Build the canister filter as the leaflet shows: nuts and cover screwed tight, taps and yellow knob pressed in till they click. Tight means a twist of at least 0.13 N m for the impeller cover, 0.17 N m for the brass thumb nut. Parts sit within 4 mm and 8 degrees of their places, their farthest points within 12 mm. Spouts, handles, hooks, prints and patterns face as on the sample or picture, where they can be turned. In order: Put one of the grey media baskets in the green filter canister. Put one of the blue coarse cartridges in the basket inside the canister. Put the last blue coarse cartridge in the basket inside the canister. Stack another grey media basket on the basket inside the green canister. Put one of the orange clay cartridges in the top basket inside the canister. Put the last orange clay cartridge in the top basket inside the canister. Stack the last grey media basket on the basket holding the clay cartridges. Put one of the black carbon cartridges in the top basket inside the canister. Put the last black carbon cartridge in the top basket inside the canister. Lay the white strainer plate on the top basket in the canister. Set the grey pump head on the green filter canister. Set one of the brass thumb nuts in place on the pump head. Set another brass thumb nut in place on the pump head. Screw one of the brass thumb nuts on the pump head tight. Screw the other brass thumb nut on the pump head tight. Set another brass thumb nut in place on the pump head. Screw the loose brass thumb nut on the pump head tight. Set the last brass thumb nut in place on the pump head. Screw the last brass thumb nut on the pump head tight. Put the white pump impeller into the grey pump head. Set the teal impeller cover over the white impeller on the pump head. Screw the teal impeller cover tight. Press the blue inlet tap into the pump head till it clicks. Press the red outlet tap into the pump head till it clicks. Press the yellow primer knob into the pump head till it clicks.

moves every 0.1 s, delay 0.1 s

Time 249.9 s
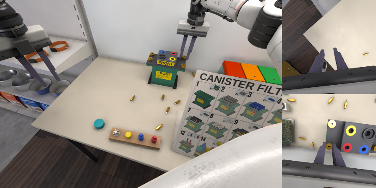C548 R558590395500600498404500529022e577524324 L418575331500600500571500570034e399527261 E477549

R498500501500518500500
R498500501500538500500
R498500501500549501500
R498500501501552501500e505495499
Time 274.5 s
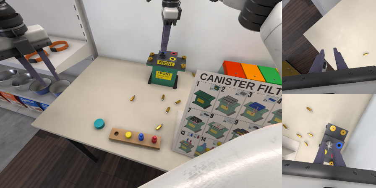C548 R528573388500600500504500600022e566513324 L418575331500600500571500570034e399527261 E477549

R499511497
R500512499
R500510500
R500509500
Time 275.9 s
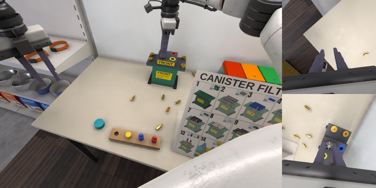C548 R527582388499600500504500600022e568516325 L417575331500600500572500570034e398527260 E477549

L466505490
L456506487
L453507486
L456506486
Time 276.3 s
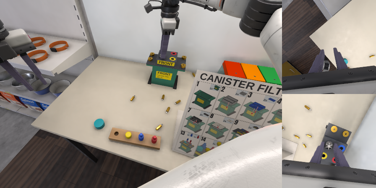C548 R528582388500600500504500600034e568516325 L401578326500600500571500570034e390529253 E477549

L466505490
R499499499 L478503494500500500500
R498490498 L490501497
R494481494500498500525
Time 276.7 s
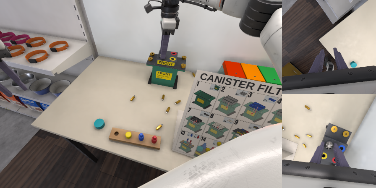C548 R527581387500600500504500600034e568516324 L388579322500600500571500570034e387530249 E477549

R481481481500495500500 L500500500
R468488469500493500500
R462495464500491500500
R461502462499491500500e496492498
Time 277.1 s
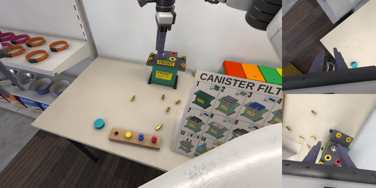C548 R517574378500600500496500600059e569511323 L388579322500600500572500570034e387530249 E477549

R462509462499491501500
R462514463500491501500
R463518463499492500500
R464521464499492500500
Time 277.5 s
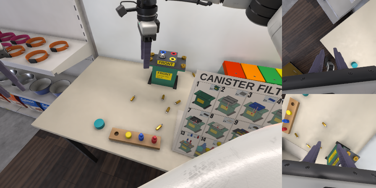C548 R500579361500600500482500598059e565511323 L388580322500600500572500570034e387530249 E477549

R464523466500491501500
R465525466500491501500
R466526466499491500500e475505501
R466527467499491500500
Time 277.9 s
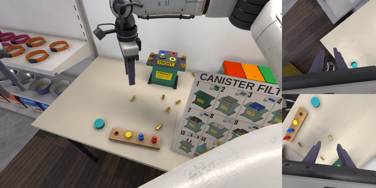C548 R485590345500600500469500595059e555513324 L388580322500600500572500570034e387530249 E477549

R466527467500491501500
R466528467500491501500
R466528467500492500500
R467528467500492500500
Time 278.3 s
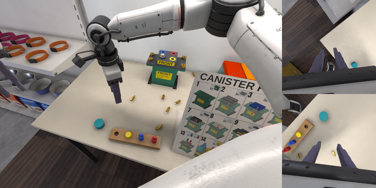C548 R470602330500600499456501590059e541519324 L388579322500600500572500570034e387530249 E477549

R467527468500491501500
R470525471500492501500
R477519478500494501500
R485512485500496500500
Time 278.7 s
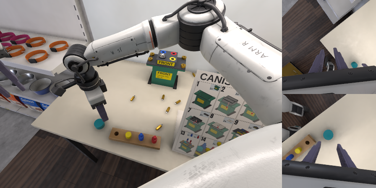C548 R457613317500600499446501584059e528525320 L388579322500600500572500570034e387530249 E477549

R493505493
R498502498
hold
hold
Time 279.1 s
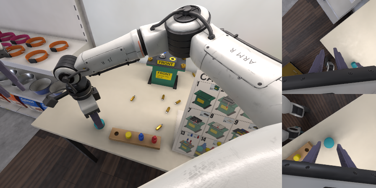C548 R454616314500600500444500583059e525526319 L388579322500600500572500570034e387530249 E477549

R501507501
R501515501
R501517500
R500515500
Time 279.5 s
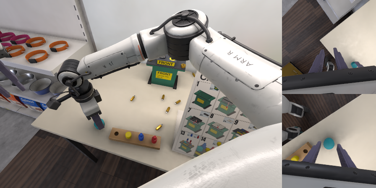C548 R454621314500600499444501583059e525529319 L388579322500600500572500570034e387530249 E477549

R499512500500499501500
R500510500
R501506500500500500500
hold
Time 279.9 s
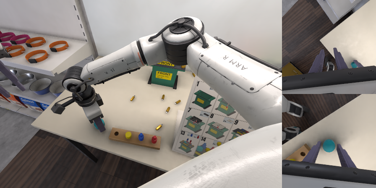C548 R454625314500600499443500582059e525532319 L388579322500600500572500570034e387530249 E477549

hold
R500500500500500500478
hold
hold
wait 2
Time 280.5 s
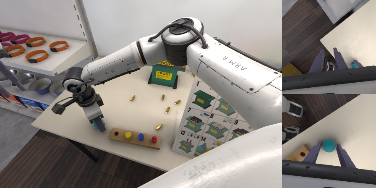C548 R454625314500600499443500582044e525532319 L388579322500600500572500570034e387530249 E477549

hold
hold
R500500500500500500491
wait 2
R501492501
R503484504500499500500
R512478512500495500500e514484505
